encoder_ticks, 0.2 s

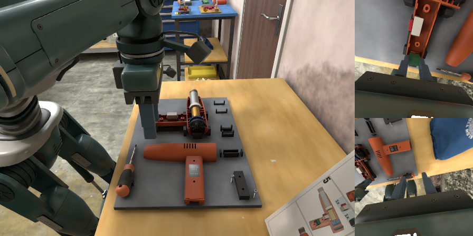R joints 104 62 -89 123 -77 98 -118, 366 -243 254, 0 0 -100, -2 -100 0, 41. L joints 103 21 -124 124 -98 60 102, 314 70 69, 2 1 -100, 0 -100 -1, 26. Torso joints 402. Base. Camera 419 -579 497, -2 82 -57, 100 -1 -4
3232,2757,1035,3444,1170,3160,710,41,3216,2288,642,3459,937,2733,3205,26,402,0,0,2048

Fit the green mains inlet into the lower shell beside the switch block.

3232,2757,1035,3444,1170,3160,710,41,3212,2287,641,3460,933,2732,3208,15,402,0,0,2048
